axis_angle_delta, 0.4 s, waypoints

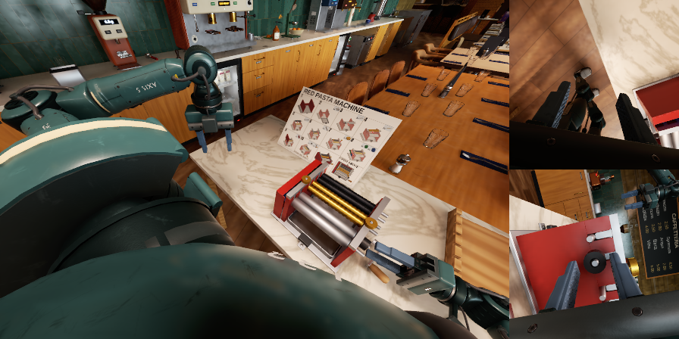R 411 -33 118, -26 97 -1, -1 1 100, 40. L 260 423 262, 0 -1 -100, 82 -57 0, 60. Base. Head 48 46. Camera 83 60 572, 46 52 -72, 75 -66 0

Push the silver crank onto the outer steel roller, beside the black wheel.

right position: 2.6 -3.1 -1.3; rotation: -0.47 -0.88 0.08 25.1
base: 0.0 0.0 0.0
head: -0.1 0.0
